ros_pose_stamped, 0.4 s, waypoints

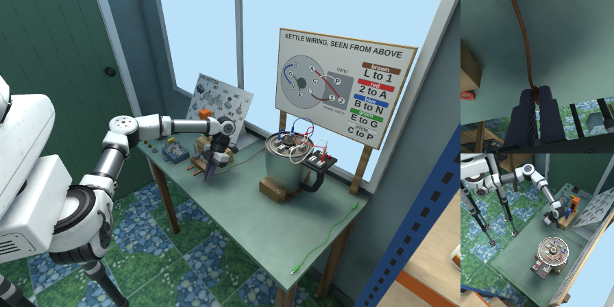R 586 339 40, -45 -20 -87, 42 -91 -1, 7. Base. Camera 503 -429 726, 19 78 -60, 96 -27 -5
pose: {position: {x: 0.5862, y: 0.3394, z: 0.0397}, orientation: {x: 0.944, y: 0.210, z: -0.248, w: 0.052}}
gripper: {position: 0.0069}
base: {forward: 0.0000, left: 0.0000, turn_left: 0.000}

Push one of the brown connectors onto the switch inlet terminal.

pose: {position: {x: 0.6186, y: 0.3348, z: 0.1689}, orientation: {x: 0.976, y: 0.205, z: -0.072, w: 0.017}}
gripper: {position: 0.0003}
base: {forward: -0.0001, left: -0.0001, turn_left: 0.000}
